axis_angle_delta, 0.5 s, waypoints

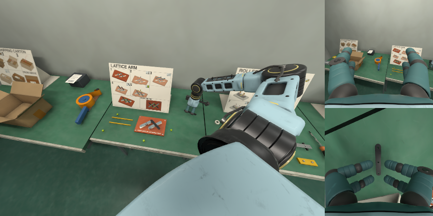R 350 -490 26, 0 0 -100, -41 91 0, 19, tips 19 -18 109, 19 18 109, -19 18 109, -19 -18 109. L 377 374 540, 84 -55 -7, -55 -84 -1, 112, tips 19 66 131, 19 -66 131, -19 -66 131, -19 66 131. Base. Head -38 51. Camera 111 -48 628, 49 -39 -78, -62 -78 0

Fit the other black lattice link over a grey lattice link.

right position: 0.0 -0.1 -0.5; rotation: -0.91 0.22 0.35 0.2; gripper: 2.0; thumb: 0.0 0.0 0.0; index: 0.0 0.0 0.0; middle: 0.0 0.0 0.0; ring: 0.0 0.0 0.0
left position: 0.0 0.0 0.0; rotation: -0.36 -0.88 0.31 0.1
